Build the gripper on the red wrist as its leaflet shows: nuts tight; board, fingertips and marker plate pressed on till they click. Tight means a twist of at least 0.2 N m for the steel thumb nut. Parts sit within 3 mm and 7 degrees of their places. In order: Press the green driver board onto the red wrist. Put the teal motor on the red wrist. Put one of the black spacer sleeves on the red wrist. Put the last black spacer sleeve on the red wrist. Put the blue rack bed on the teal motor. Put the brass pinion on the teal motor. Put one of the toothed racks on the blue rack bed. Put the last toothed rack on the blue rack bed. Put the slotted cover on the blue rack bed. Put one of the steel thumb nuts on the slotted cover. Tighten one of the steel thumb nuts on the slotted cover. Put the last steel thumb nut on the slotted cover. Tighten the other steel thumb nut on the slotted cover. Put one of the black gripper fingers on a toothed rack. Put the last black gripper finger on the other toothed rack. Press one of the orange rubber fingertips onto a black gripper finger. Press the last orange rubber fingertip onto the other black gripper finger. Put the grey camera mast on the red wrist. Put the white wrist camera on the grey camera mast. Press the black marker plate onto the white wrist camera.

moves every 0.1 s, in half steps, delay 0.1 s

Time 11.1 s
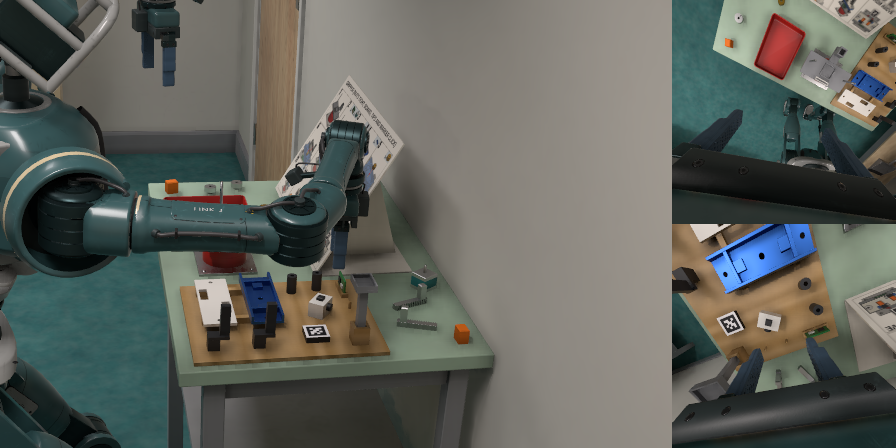C525 R519712672499600500488500599060e501664600 L431653733501600500546499411110e362620756

R520544551 L488524505
R511536522 L496508501
R505522503
hold
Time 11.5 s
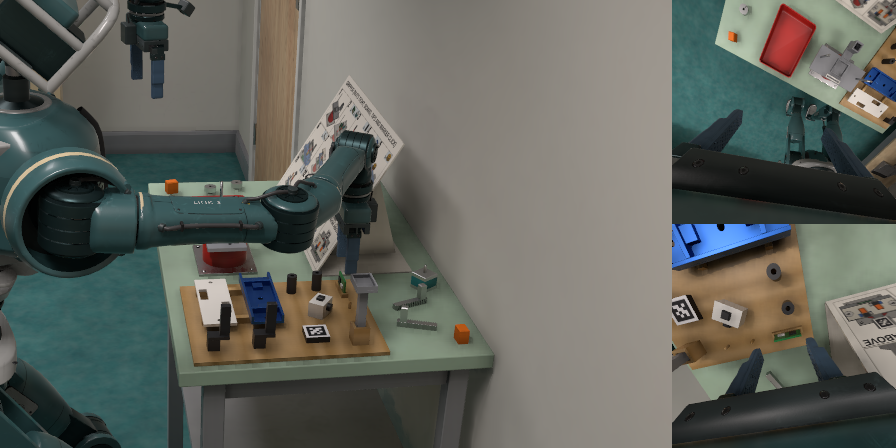C525 R523721684500600499478501598060e497667613 L427659734500600500546500411110e359626759

hold
hold
hold
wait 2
R495508505501498498500
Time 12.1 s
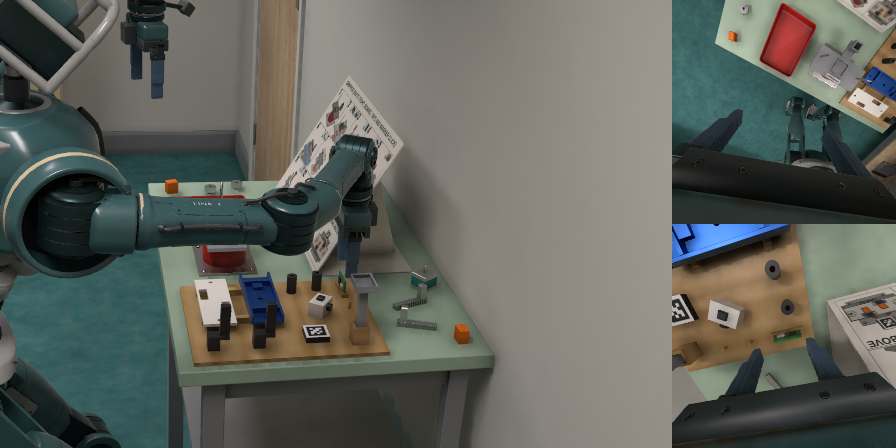C525 R523722684500600500478500598060e497668613 L427658734500600500546500411110e359626759

R489518510501496498500
R490528508501498498500
R495532503
R498530501
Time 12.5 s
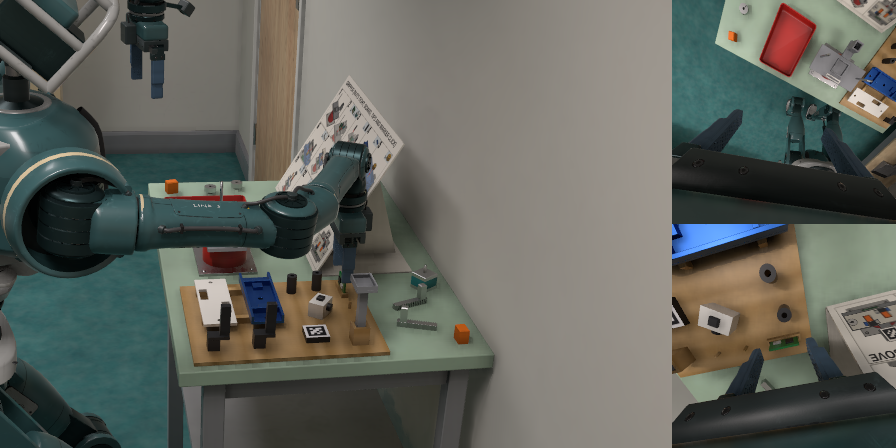C525 R521726686502600500477500597060e497670613 L427658734500600500546500411110e359626759

R500522500
hold
hold
R500500500
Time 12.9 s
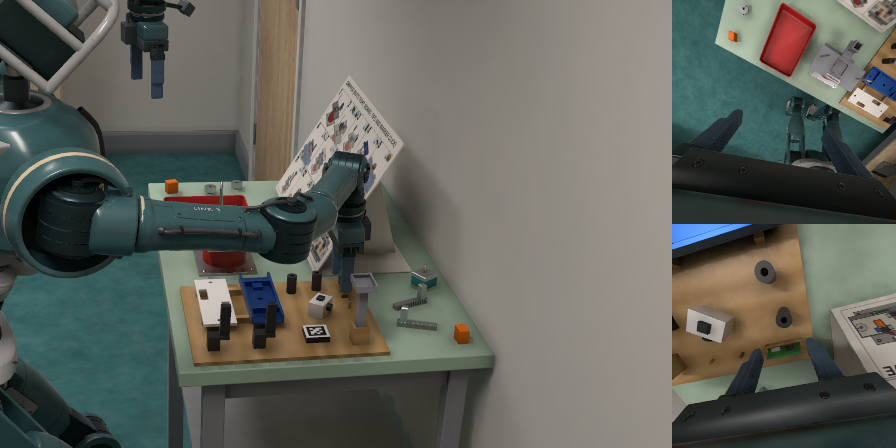C525 R521730685502600500477500597060e497672614 L427658734500600500546500411110e359626759

hold
R500500500500500500460
R500500500500500500460
R500500500500500500460
R500500500500500500460
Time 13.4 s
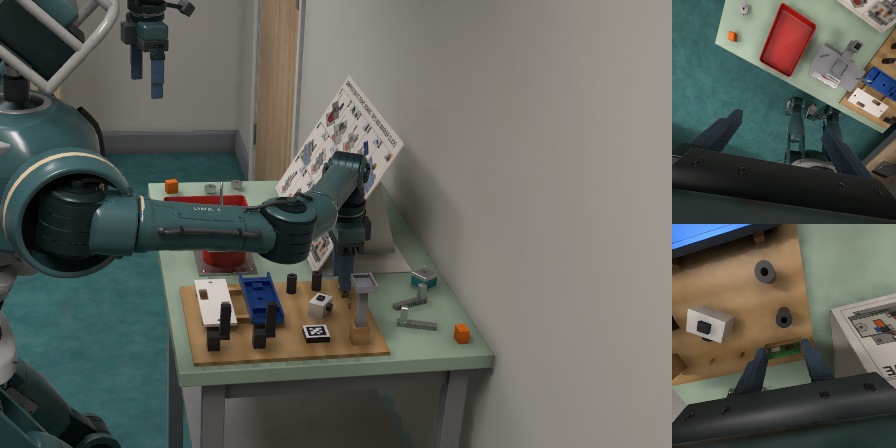C525 R521730686502600500477500597044e497672614 L427658734500600500546500411110e359626759

R500502500500500500490
R500502500500500500490
R500498500500500500490
R500486500
R498470501
R483452510
